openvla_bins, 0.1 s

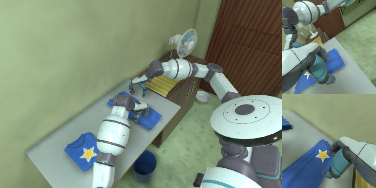R -23 -3 1232, -4 82 57, -91 -27 32, 66, tips 21 15 153, 30 101 154, 6 101 154. L -2 152 1072, 0 72 69, -62 54 -57, 67, tips 22 -14 153, 30 -101 154, 6 -101 154. Camera 970, 0 -73 -69

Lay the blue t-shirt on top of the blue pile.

129 128 128 131 125 124 142 128 128 128 128 128 128 128 128 128 128 128 128 128 128 128 143 128 128 128 128 128 128 128 128 128
